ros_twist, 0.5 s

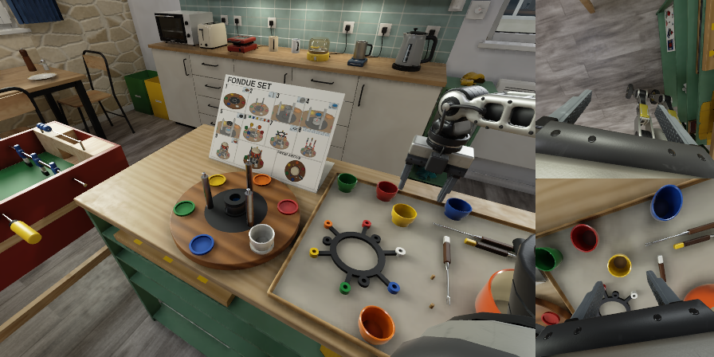R 283 -608 124, 0 0 -100, -92 -40 0, 73. L 330 330 286, 0 0 -100, 0 -100 0, 110. Base. Head -34 37. Camera 112 -49 506, 66 -45 -61, -56 -83 0

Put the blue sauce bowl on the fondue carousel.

right_twist: {linear: {x: -0.094, y: -0.233, z: -0.046}, angular: {x: 0.01, y: 0.01, z: -0.22}}
right_gripper: {position: 0.076}
left_twist: {linear: {x: 0.000, y: 0.000, z: 0.000}, angular: {x: 0.00, y: 0.00, z: 0.00}}
left_gripper: {position: 0.110}
cmd_vel: {linear: {x: 0.000, y: 0.000}, angular: {z: 0.000}}
head: {pan: 0.00, tilt: 0.00}
